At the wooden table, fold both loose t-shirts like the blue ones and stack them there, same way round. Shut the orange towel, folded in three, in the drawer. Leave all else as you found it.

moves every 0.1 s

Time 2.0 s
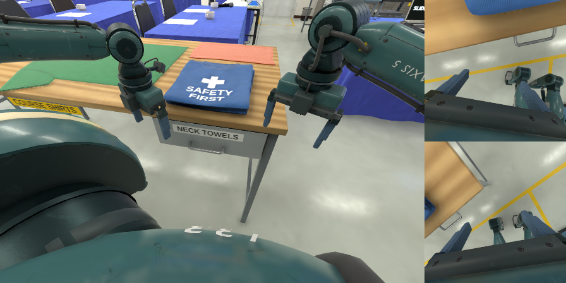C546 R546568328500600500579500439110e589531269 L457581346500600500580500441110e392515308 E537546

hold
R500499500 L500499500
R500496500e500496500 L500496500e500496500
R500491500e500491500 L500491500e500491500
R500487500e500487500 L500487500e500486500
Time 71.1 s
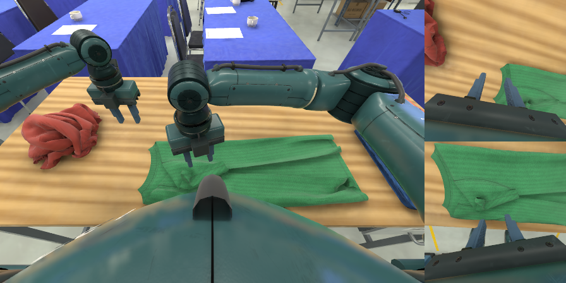C552 R488592310501600500596499527042e562547316 L435597349500600500600500500041e386547292 E500552

R459513489500509501500 L514513501
R460520489500508500500 L515518501
R461525488500508500500 L517522501e509506507
R463530487500508501500 L518525501
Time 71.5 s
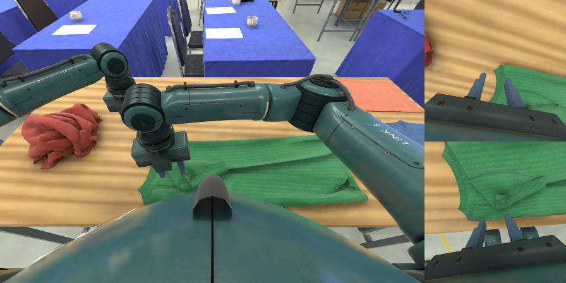C552 R470601305501600499599499513042e545551315 L442605350500600500600500500041e390550295 E500552

R464534486501508501500 L519526501
R464536486501508501500 L520528501
R466533486501507501500 L518526501
R480521491500504501500 L511517500
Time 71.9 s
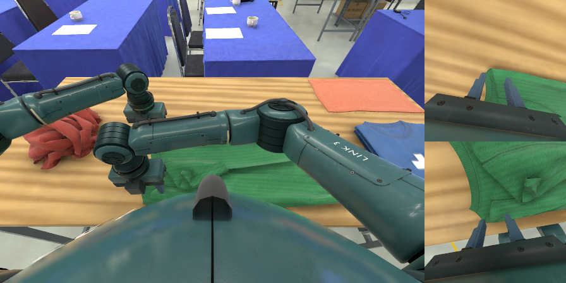C552 R456614300501600500600499502042e529559308 L450616350500600500600500500041e396555299 E500552

hold
L501500500
R500500501
hold
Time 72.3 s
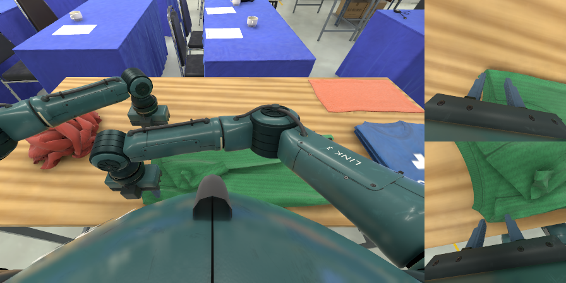C552 R453618298500600500600500500042e528560307 L451619350500600500600500500041e396556299 E500552

hold
hold
L500500501
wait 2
L500499500
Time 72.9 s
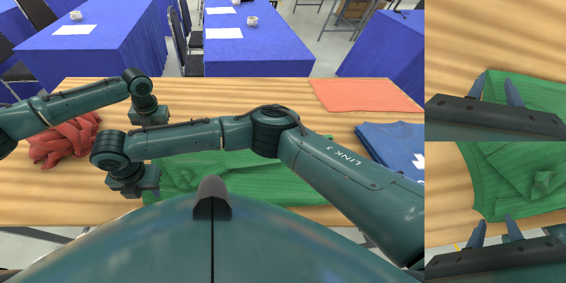C552 R453618298500600500600500500042e528560307 L451619350500600500600500500041e397556299 E500552

hold
hold
R501506498 L502507497
R501512497e500502499 L505514494
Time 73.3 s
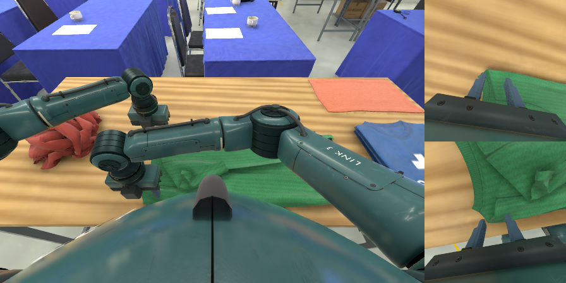C552 R453618298500600500600500500042e528561307 L452619350500600500600500500041e397556299 E500552

R501515496 L506517492
R501513496 L505515493
R501508497 L503509496
hold
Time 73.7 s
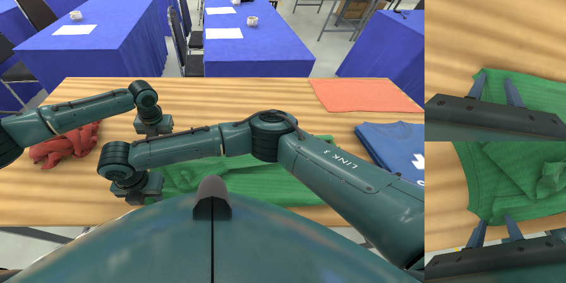C552 R453624297500600500600500500042e528563306 L454626347500600500600500500041e397559298 E500552

L500500499
hold
R500500500
R500502500 L500502500
